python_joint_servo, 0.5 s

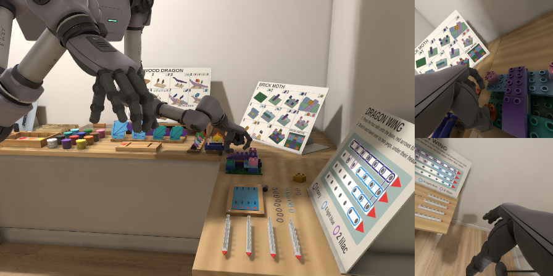R joints 7 24 133 21 -101 16, 451 -329 307, 0 0 -100, 100 0 0, 96, tips 15 -12 123, 26 105 124, 5 106 125, -16 106 122, -40 102 103. L joints -19 8 98 -36 -64 77, 340 419 40, 5 11 -99, -46 -88 -12, 23, tips 14 -20 106, 23 -73 109, 5 -43 74, -11 -40 66, -27 -37 59. Torso joints 633. Base. Camera 838 -745 414, -46 85 -25, 88 48 -1
right.servo_j([0.128, 0.414, 2.328, 0.361, -1.755, 0.283])
right.gripper.move(0.096)
right.move_thumb(0.015, -0.012, 0.123)
right.move_index(0.026, 0.105, 0.124)
right.move_middle(0.005, 0.106, 0.125)
right.move_ring(-0.016, 0.106, 0.122)
right.move_little(-0.040, 0.102, 0.103)
left.servo_j([-0.325, 0.135, 1.719, -0.627, -1.124, 1.350])
left.gripper.move(0.023)
left.move_thumb(0.014, -0.020, 0.106)
left.move_index(0.023, -0.073, 0.109)
left.move_middle(0.005, -0.043, 0.074)
left.move_ring(-0.011, -0.040, 0.066)
left.move_little(-0.027, -0.037, 0.059)
torso.move(0.633)
base.move(0.000, 0.000, 0.000)

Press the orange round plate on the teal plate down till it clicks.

right.servo_j([0.130, 0.416, 2.330, 0.364, -1.758, 0.285])
left.servo_j([-0.334, 0.135, 1.771, -0.633, -1.161, 1.331])
left.gripper.move(0.025)
left.move_thumb(0.016, -0.019, 0.109)
left.move_index(0.024, -0.073, 0.109)
left.move_ring(-0.012, -0.041, 0.065)
